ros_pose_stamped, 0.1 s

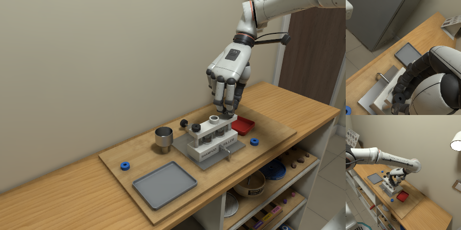R 558 -66 150, 1 1 -100, -22 98 0, 17, tips 21 46 177, 34 84 178, 9 84 178, -14 61 80, -31 59 72. Base. Camera 63 507 577, 70 -49 -52, -59 -81 -4
pose: {position: {x: 0.5577, y: -0.0658, z: 0.1499}, orientation: {x: -0.110, y: 0.994, z: 0.003, w: 0.004}}
gripper: {position: 0.0171}
thumb: {thumb_x: 0.0214, thumb_y: 0.0457, thumb_z: 0.1765}
index: {index_x: 0.0336, index_y: 0.0841, index_z: 0.1777}
middle: {middle_x: 0.0086, middle_y: 0.0842, middle_z: 0.1779}
ring: {ring_x: -0.0142, ring_y: 0.0612, ring_z: 0.0797}
little: {little_x: -0.0312, little_y: 0.0592, little_z: 0.0725}
base: {forward: 0.0000, left: 0.0000, turn_left: 0.000}

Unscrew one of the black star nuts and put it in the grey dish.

pose: {position: {x: 0.5576, y: -0.0659, z: 0.1499}, orientation: {x: -0.090, y: 0.996, z: -0.001, w: 0.000}}
gripper: {position: 0.0180}
thumb: {thumb_x: 0.0214, thumb_y: 0.0446, thumb_z: 0.1765}
index: {index_x: 0.0334, index_y: 0.0850, index_z: 0.1776}
middle: {middle_x: 0.0086, middle_y: 0.0852, middle_z: 0.1779}
ring: {ring_x: -0.0144, ring_y: 0.0616, ring_z: 0.0793}
little: {little_x: -0.0305, little_y: 0.0587, little_z: 0.0729}
